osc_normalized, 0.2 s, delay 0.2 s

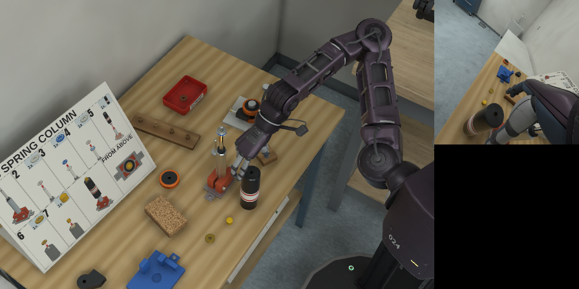R 265 -382 180, 0 0 -100, 99 12 0, 81, tips 13 -10 103, 20 88 105, 5 89 105, -8 33 55, -18 33 50. Base. Camera 752 194 1283, -33 -50 -80, -83 55 0

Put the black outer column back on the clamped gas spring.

[0.000, 0.000, -0.109, 0.000, 0.000, 0.000, -0.49, -0.003, -0.009, 0.002, -0.001, 0.005, 0.001, 0.000, -0.010, 0.000, 0.000, 0.000, 0.000, 0.000, 0.000, 0.000, 0.000, 0.000, 0.000]
